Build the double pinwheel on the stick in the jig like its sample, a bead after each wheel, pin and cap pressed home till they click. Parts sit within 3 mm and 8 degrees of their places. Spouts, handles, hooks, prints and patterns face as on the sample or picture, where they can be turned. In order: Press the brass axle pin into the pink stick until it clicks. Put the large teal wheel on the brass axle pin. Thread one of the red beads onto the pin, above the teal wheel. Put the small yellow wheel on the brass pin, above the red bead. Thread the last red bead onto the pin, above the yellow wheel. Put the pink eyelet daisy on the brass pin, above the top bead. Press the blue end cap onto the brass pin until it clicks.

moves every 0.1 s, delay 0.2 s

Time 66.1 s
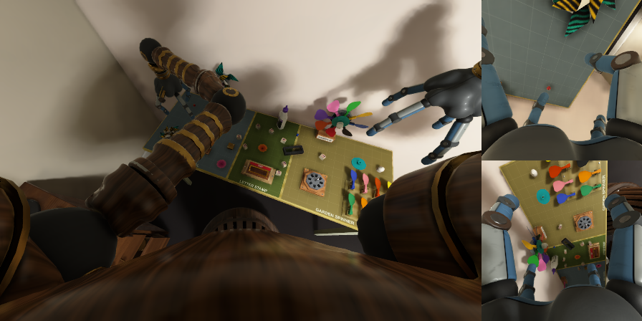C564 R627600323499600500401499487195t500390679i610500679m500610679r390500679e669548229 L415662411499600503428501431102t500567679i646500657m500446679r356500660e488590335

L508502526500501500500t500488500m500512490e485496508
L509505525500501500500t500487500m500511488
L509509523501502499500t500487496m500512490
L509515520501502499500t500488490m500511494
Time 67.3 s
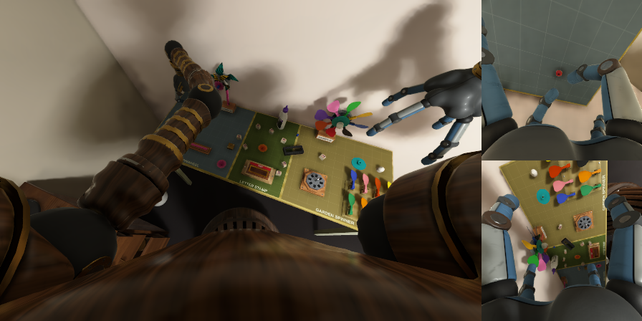C564 R627600322499600500401499487195t500390679i610500679m500610679r390500679e669548229 L425679434500600500424500435030t500527663i646500657m500477663r356500660e470593341

Lt500497498i498500502m500504497r499500499
Lt500498500i501500500m500501500r497500497
hold
L499500499
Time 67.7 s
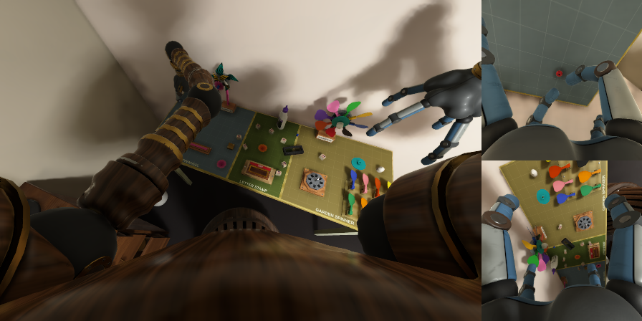C564 R627600322499600500401499487195t500390679i610500679m500610679r390500679e669548229 L425679434500600500424500435024t500523662i645500658m500479662r357500660e470593341

L500504498m500499500r496500496
L502510496
L502516495
L501519495
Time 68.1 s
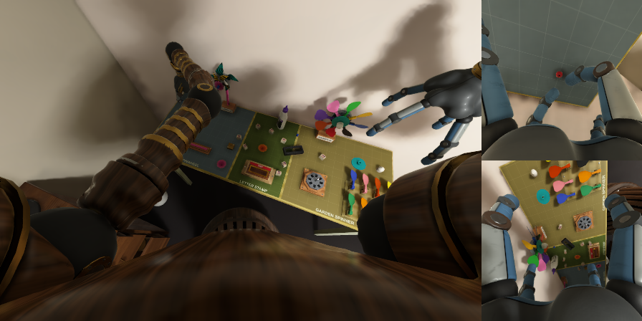C564 R627600322499600500401499487195t500390679i610500679m500610679r390500679e669548229 L425682434500600500424500435025t500522663i647500657m500478663r357500660e470594341

L501515497r497500497
L500509499
L499504499r496500496
hold
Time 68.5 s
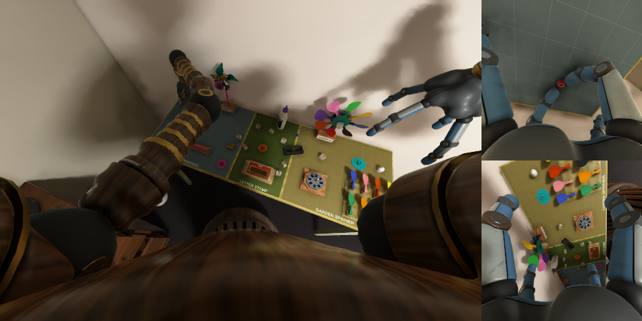C564 R627600322499600500401499487195t500390679i610500679m500610679r390500679e669548229 L426689433500600500424500435025t500522663i647500657m500478663r357500661e469598340

Lr497500497
Lt500495500m500505500
hold
Lt500495500m500505500
Lt500495500m500505500
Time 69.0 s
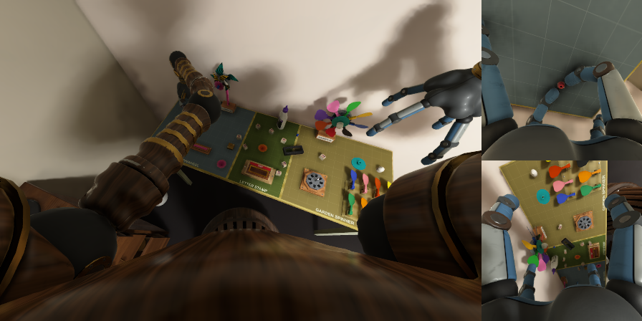C564 R627600322499600500401499487195t500390679i610500679m500610679r390500679e669548229 L426689433500600500424500435023t500521663i647500657m500479663r358500661e469598340

Lt500495500m500505500
Lt500495500m500505500
Lt500499498i498500501m500503497r497500497
Li496500504r499500499
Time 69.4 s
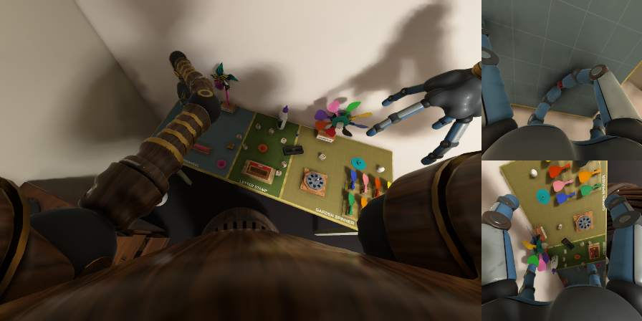C564 R627600322499600500401499487195t500390679i610500679m500610679r390500679e669548229 L426689433500600500424500435011t500515663i647500657m500484663r358500662e469598340

Li493500506r501500501
Li492500506m500502498r501500501
Lt500498499i494500505r501500500
Li494500504r501500501
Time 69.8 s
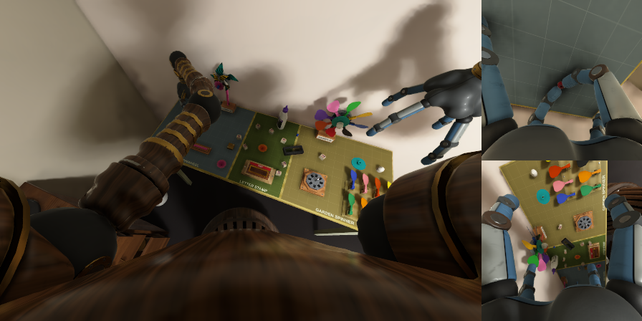C564 R627600322499600500401499487195t500390679i610500679m500610679r390500679e669548229 L426689433500600500424500435010t500515663i641500662m500485662r361500664e469598340

Li495500504m500502499r501500501
L500497499t500497497m500505497r504500503
L499492498t500494496i494500504m500508495r503500503
L498485496t500494496i494500504m500509494r504500503
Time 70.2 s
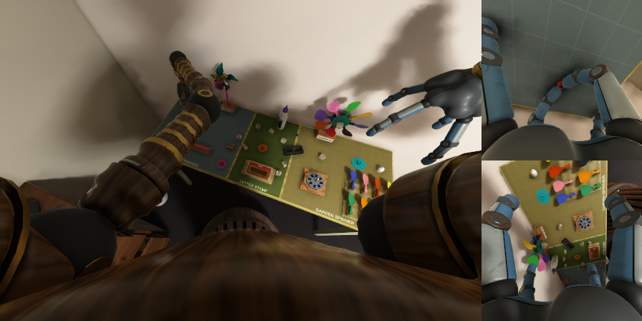C564 R627600322499600500401499487195t500390679i610500679m500610679r390500679e669548229 L426689433500600500424500435010t500515663i635500666m500485662r362500664e469598340

L496477493i493500504r505500503
L493471485i493500504r505500503e517488498
L490468475500502500500i493500504r502500501
L490470465500504500500i493500503r498500499
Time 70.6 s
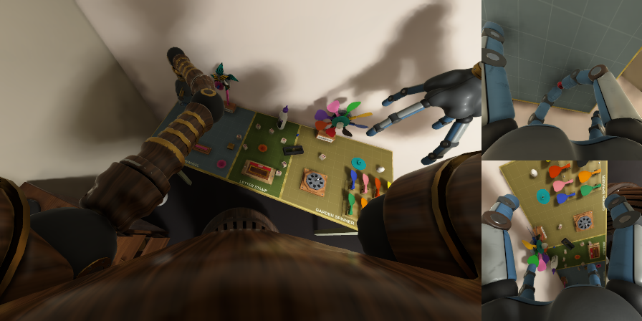C564 R627600322499600500401499487195t500390679i610500679m500610679r390500679e669548229 L425681430500600500424500435008t500514662i627500671m500486662r370500671e476594339

L489477457499505500500
L488482454499505500500i495500502e524501488
L487485453499506500500e521500489
L486486453498506500500i497500502e517504489
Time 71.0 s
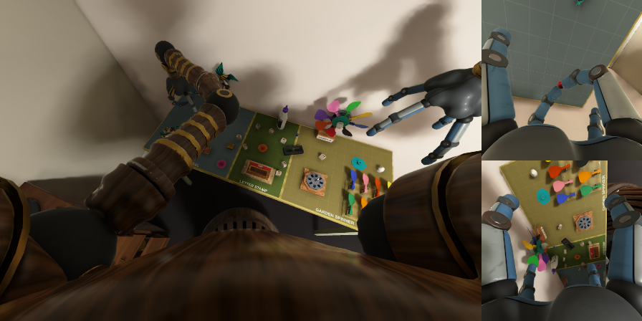C564 R627600322499600500401499487195t500390679i610500679m500610679r390500679e669548229 L420669414500600502420501440008t500514662i619500675m500486662r372500672e489593333

L483486453498506501500e513506490
L481488453498506500500e509506492
L479489453498506500500e505506494
L479493456499505500500e503508495
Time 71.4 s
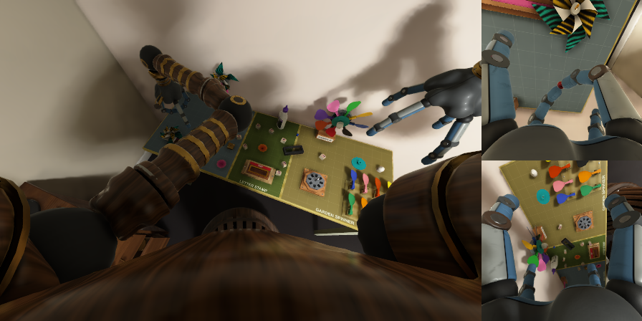C564 R627600323499600500401499487195t500390679i610500679m500610679r390500679e669548229 L414662394500600502415501448008t500514662i616500677m500486662r371500671e496595329

L482497459499505500500e502509495
L486502466498505500500
L491505477
L495505488499501500500
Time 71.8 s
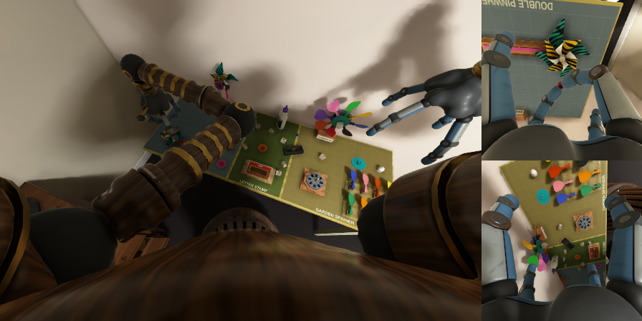C564 R627600323499600500401499487195t500390679i610500679m500610679r390500679e669548229 L407660377500600502411501454008t500514662i616500677m500486662r371500671e497598327

L498502495
hold
hold
hold
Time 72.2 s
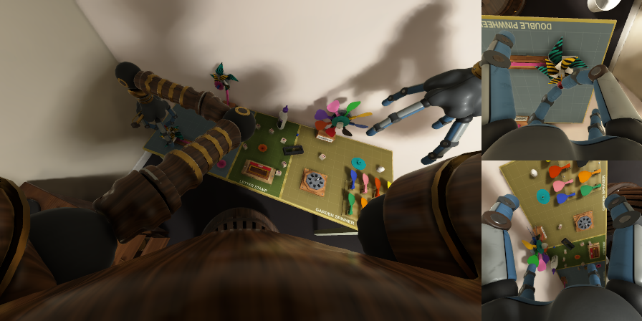C564 R627600323499600500401499487195t500390679i610500679m500610679r390500679e669548229 L405662371500600500410500457008t500514662i616500677m500486662r371500671e497601325

L499503500
L499506500
L499506499
L499504499
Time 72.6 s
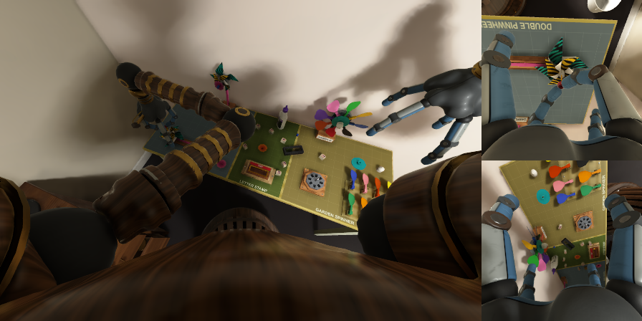C564 R627600323499600500401499487195t500390679i610500679m500610679r390500679e669548229 L405663371500600500410500457008t500514662i616500677m500486662r371500671e497601325

L499503499
L499503499
hold
hold
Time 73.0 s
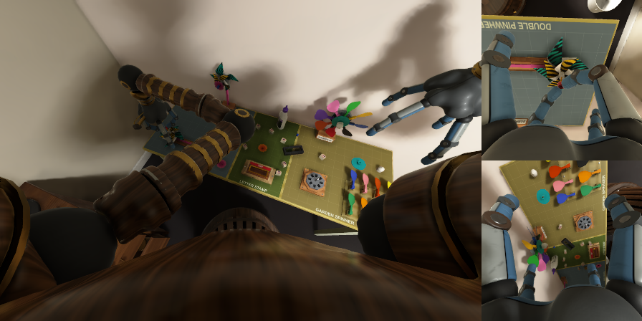C564 R627600323499600500401499487195t500390679i610500679m500610679r390500679e669548229 L404665371500600500410500457008t500514662i616500677m500486662r371500671e497603325

L500499499
hold
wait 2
L499503499
L499507499
